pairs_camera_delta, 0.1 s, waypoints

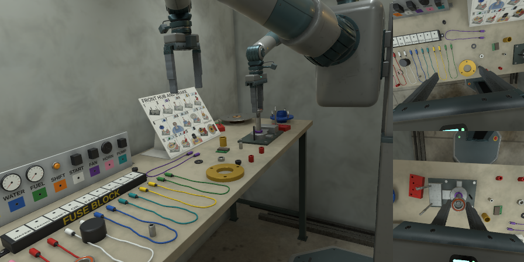R 294 -106 1322, 10 97 24, -65 25 -72, 46. L -31 -145 909, 9 97 24, 56 -25 79, 128. Base. Camera 394, -9 -97 -24

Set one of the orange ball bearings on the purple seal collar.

R: position x=+4 y=+39 z=+9 rotation rx=-0.2 ry=+0.1 rz=+0.0 grip=-10 | L: position x=-1 y=+0 z=+0 | base forward=+0 left=+0 turn_left=+0.0
